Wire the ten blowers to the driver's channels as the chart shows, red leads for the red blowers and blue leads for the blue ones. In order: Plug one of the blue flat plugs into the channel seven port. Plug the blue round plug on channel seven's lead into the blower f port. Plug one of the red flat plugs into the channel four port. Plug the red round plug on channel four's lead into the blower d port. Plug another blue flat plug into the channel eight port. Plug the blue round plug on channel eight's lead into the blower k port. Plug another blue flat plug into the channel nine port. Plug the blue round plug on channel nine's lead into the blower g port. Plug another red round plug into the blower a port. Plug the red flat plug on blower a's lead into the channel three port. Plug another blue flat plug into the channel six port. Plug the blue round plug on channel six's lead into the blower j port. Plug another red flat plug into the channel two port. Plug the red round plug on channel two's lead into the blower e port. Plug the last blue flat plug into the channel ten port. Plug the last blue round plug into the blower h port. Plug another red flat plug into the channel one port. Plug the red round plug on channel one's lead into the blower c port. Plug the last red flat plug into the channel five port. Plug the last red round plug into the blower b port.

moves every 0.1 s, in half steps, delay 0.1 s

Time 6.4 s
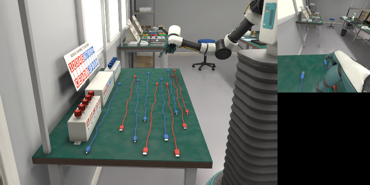C521 R539588668455586522544500590072t515488623i516606624m506544574r490540567l479539559e625571620

B528493574
B526493569
B524494563
R503494500500500500500 B521494554
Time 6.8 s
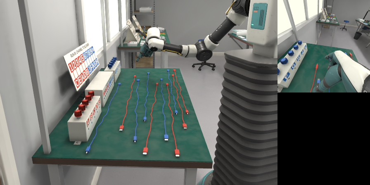C521 R500588639451587511523500597072t515488623i516606624m506544574r490540567l479539559e595571611

B517495544
B512496533
B508498521
R507494501
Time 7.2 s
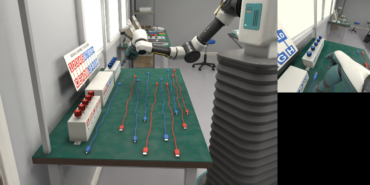C521 R478588617451587505509500600072t515488623i516606624m506544574r490540567l479539559e577571602

hold
hold
hold
hold
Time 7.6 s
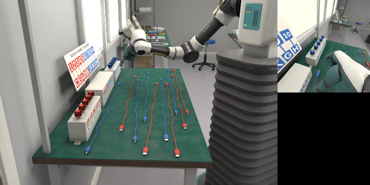C521 R478588615450587504508500600072t515488623i516606624m506544574r490540567l479539559e575571601

hold
hold
hold
hold
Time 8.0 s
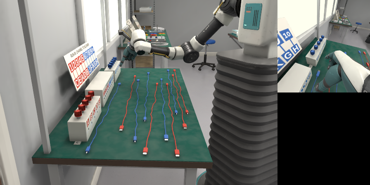C521 R477588614450587504508500600072t515488623i516606624m506544574r490540567l479539559e575571601

R504510498t500511501i500489501
R503528497
R503544497500498500500t500514501i500486501
R503552497t500512500i500487500
